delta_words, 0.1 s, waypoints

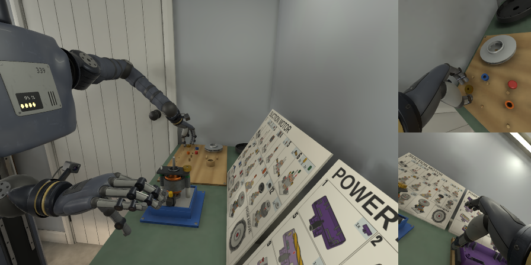R -110 246 313, 77 64 2, 64 -76 -11, 96, tips 15 -12 123, 21 106 124, 4 106 125, -13 107 122, -28 104 102. L -62 349 1007, 0 100 0, -68 0 -73, 35, tips 15 -22 125, 24 -72 125, 6 -72 125, -9 -41 66, -21 -39 59. Base. Camera 372, 0 28 96, 100 1 0

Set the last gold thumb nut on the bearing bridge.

R right 0t500500500i500500500m500500500r500500500l500500500 L down 11 near 1 cw 1 close 1t500500500i500501500m500499500r500500500l500501499 B500500500
